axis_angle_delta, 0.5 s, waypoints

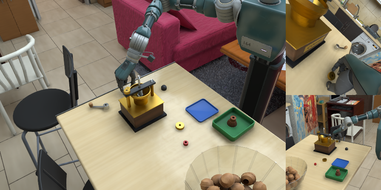R 516 -348 15, -1 0 -100, 100 0 -1, 21, tips 15 22 124, 15 71 125, 6 43 75, -9 40 66, -21 39 60. Camera 1013 424 796, -45 -59 -67, -76 65 -7

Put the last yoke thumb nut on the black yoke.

position: 0.0 0.0 -0.1; rotation: 0.16 0.99 0.06 0.3; gripper: 0.0; thumb: 0.0 1.4 -0.1; index: 0.1 -1.3 -0.1; middle: 0.0 0.0 -0.3; ring: 0.0 0.1 -0.2; little: 0.0 0.1 -0.2
